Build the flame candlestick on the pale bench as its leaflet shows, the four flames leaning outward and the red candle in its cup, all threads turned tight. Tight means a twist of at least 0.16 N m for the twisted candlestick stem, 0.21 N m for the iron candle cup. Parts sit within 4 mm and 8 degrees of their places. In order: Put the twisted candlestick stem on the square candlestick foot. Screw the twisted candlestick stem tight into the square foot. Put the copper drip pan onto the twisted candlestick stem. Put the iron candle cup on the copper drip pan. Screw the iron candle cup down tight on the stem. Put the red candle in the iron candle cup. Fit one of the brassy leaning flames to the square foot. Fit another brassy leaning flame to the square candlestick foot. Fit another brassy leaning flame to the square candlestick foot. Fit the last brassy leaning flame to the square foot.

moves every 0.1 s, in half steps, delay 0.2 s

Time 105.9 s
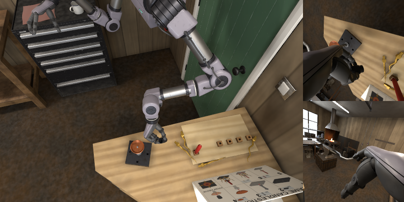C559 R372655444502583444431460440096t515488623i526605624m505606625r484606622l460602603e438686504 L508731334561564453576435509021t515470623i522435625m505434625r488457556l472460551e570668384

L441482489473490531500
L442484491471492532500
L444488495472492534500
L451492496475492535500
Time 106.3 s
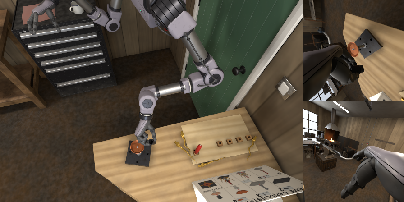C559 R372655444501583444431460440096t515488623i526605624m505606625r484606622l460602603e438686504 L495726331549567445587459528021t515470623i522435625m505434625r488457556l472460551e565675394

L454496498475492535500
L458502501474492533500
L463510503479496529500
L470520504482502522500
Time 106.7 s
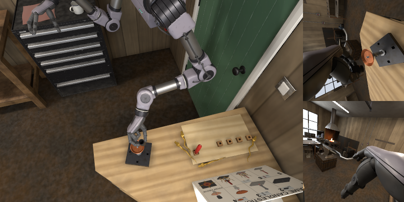C559 R372655444502583444431460440096t515488623i526605624m505606625r484606622l460602603e438686504 L484725330537566435591488539021t515470623i522435625m505434625r488457556l472460551e561680405

L483534502
L494542501497502504500
L500528500
hold
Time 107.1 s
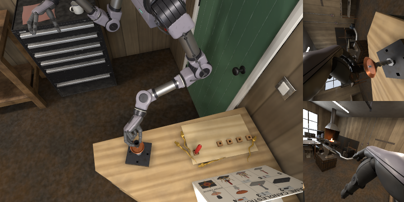C559 R372655445501583444431460440096t515488623i526605624m505606625r484606622l460602603e438686504 L480731331530564429592501539021t515470623i522435625m505434625r488457556l472460551e558681408

L500502500500500500500
L500500500
hold
hold
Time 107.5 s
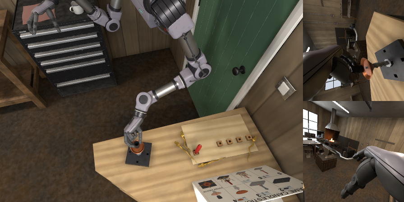C559 R372655444502583444431460440096t515488623i526605624m505606625r484606622l460602603e438686504 L480733331529564429592501539021t515470623i522435625m505434625r488457556l472460551e558681408

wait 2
L500502500501500502500
L501504502504500503500
L503506501
L500508500
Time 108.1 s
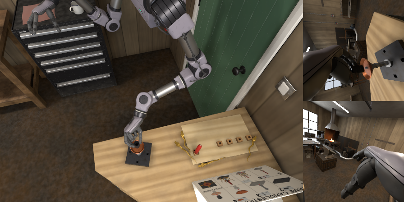C559 R372655444502583444431460440096t515488623i526605624m505606625r484606622l460602603e438686504 L480733331529565430592501539021t515470623i522435625m505434625r488457556l472460551e558681408

L500510500
L498510501
L500508500
L500508500
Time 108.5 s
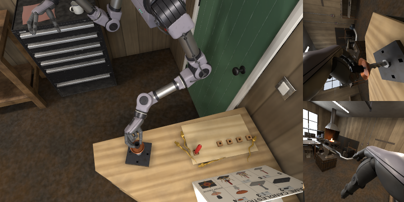C559 R372655444502583444431460440096t515488623i526605624m505606625r484606622l460602603e438686504 L480735331529565430592501539021t515470623i522435625m505434625r488457556l472460551e558681408

hold
L502502499
hold
hold
R500496500 L502498499
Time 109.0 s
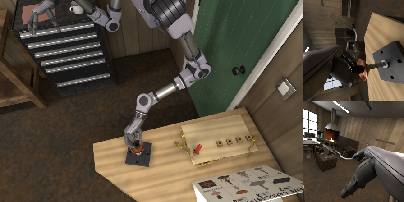C559 R372655444502583444431460440096t515488623i526605624m505606625r484606622l460602603e438686504 L480736331529565430592501539021t515470623i522435625m505434625r488457556l472460551e557682408

R500484500e500484500 L502486499e502482499
R500466500e500466500 L502466499e502464499
R502454499e499456498 L499448498e502454499
R501448497e495454498 L498434496e504454500
R499450498e495456498 L498440496t501476490i499518495m500506499e504456500
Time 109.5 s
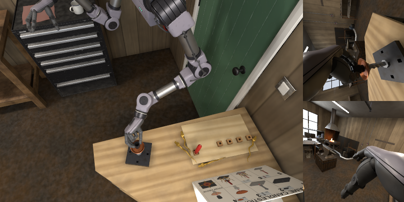C559 R372649445501583444431460440096t515488623i526605624m505606625r484606622l460602603e437680503 L480733331529566431592501539018t518468623i522433625m505437624r488457556l472460551e558676408

R500458500e498458501 L501458502t498519508i500495503m500490507r500502507l501502506e502458499
R500464500e503462501 L501464502m500489506e498460501
R500514500e514500506 L499514498m500491504r500501506e496498500
Re500530500 Lr500501505l500500504e500530500
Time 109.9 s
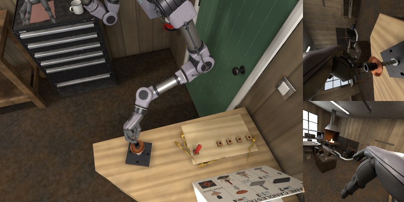C559 R372639444502583444431460440096t515488623i526605624m505606625r484606622l460602603e436671503 L480721331529566430592501539000t516457621i522441624m505443623r488459560l473462554e558666408

Li500499500
hold
hold
Lt500502500i500497500m500497500
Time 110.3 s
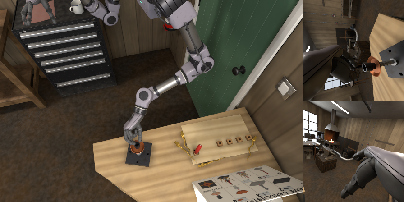C559 R372642444501583444431460440096t515488623i526605624m505606625r484606622l460602603e436675503 L480724331529565430592501539017t515469625i522438625m505438625r489460566l473462559e558670408

Lt500506500i501494500m500494500
Lt500509500i501491500m500491500
Lt500510500i501491500m500491500
hold
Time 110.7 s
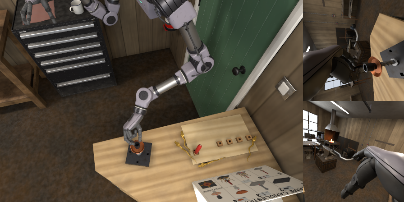C559 R372642444501583444431460440096t515488623i526605624m505606625r484606622l460602603e437675503 L480724331529565430592501539025t515473625i522433625m505433625r489460566l473462559e558670408

hold
Li500499500
hold
hold
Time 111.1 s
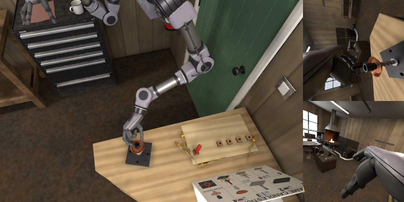C559 R372642444502583444431460440096t515488623i526605624m505606625r484606622l460602603e437675503 L480724331529566430592501539041t515481625i523426625m505426625r489460566l473462559e558670408

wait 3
L502496499505496506500
L502490495511488517500
L502486490520482526500
L504486489527480531500
L504488489530478534500
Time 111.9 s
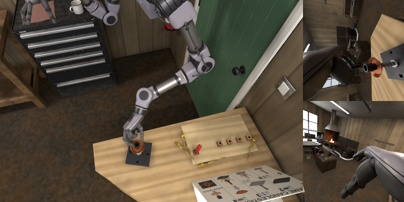C559 R372642445502583444431460440096t515488623i526605624m505606625r484606622l460602603e436675503 L480723330527572436589506544041t515481625i523426625m505426625r489460566l473462559e560669405

L504494491531476531500
L504498494534474528500
L503502496535474525500
L503510496536472522500
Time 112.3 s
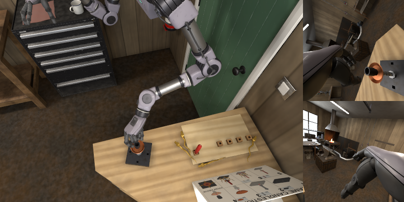C559 R372642444502583444431460440096t515488623i526605624m505606625r484606622l460602603e436675503 L481722329516589458578515561041t515481625i523426625m505426625r489460566l473462559e565664396

L501518497537472520500
L498526496534472519500
L498534496530474514500
L499542498523480511500
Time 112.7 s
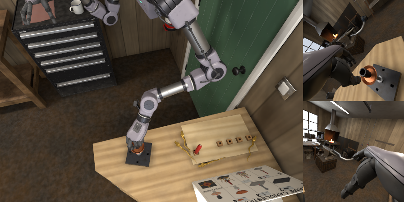C559 R372642444502583444431460440096t515488623i526605624m505606625r484606622l460602603e436675503 L481725329506599486561507579041t515481625i523426625m505426625r489460566l473462559e566661387

L500548500512490505500
L500540500
L500520500
hold
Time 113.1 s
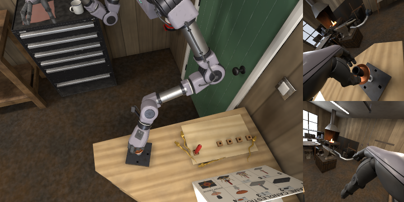C559 R372642444502583444431460440096t515488623i526605624m505606625r484606622l460602603e437675503 L480734330500600501551500586041t515481625i523426625m505426625r489460566l473462559e562664388

hold
hold
hold
Lt500495500i500503500m500503500
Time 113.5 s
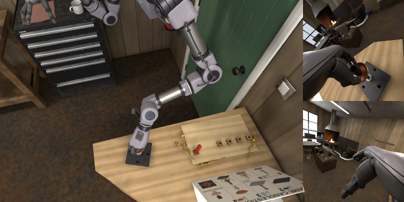C559 R372642445502583444431460440096t515488623i526605624m505606625r484606622l460602603e437675503 L480736329500600500551500586040t515481625i523426625m505426625r489460566l473462559e562664388

Lt500494500i499507500m500505500
Lt500494500m500505500
Lt500494500i500505500m500505500
Lt500495500i500504500m500505500
Lt500495499m500502500
Lt501483495i499509498m500507497r500500498l500500499
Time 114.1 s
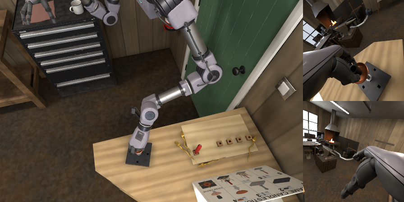C559 R372642445502583444431460440096t515488623i526605624m505606625r484606622l460602603e436675503 L480736329500600500551500586026t515474625i522433625m505432625r489460566l473462559e562664388

Lt503473490i499513496m500512495r500500497l500500497
L500500500500524500500t502477492i499512496m500510496r500500497
L500500500500566500500t503479493i499513496m500511496r500500497l500500498
L501500497500590500500t503481494m500510497r500500497l500500498
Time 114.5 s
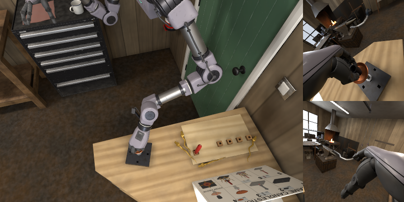C559 R372642445502583444431460440096t515488623i526605624m505606625r484606622l460602603e436675503 L480736330500600500553500585021t515470624i522434625m505434625r489460564l473462557e563663387

L499498498501592502500t503481494i499511497m500509497r500500497l500500498
L499498498501584502500t501484495i499509498m500506498r500500497l500500498
L499500498502582499500t501486496i499507498m500505498r500499497l500499498
L499500498502580499500t501488497m500504499r500499497l500499498
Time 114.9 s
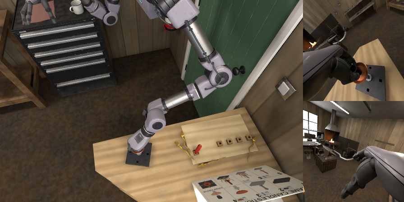C559 R372642444502583444431460440096t515488623i526605624m505606625r484606622l460602603e436675503 L481736330500600500592500538021t515471624i522435625m505435625r489460560l473462555e568651370

L500500500502580499500t501489497i500506498m500503499l500499498
L500500500502586499500r500499499l500499498
L500498500503588501500t500489497r500499499
L498498501503596501500t500487496i499507498m500505498r500498499l500499499
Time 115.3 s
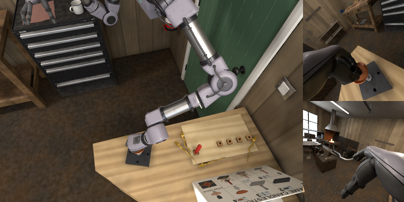C559 R372642444502583444431460440096t515488623i526605624m505606625r484606622l460602603e437675503 L481736329501600499598499479022t516471624i522434625m505435625r488459557l472461552e562644356

L498498501503604501500t501484496i499509498m500507498
L498498501502608499500t501483495i499510498
L498498501502610499500t502482495
L498498501501610497500t501484496i499509498m500506498
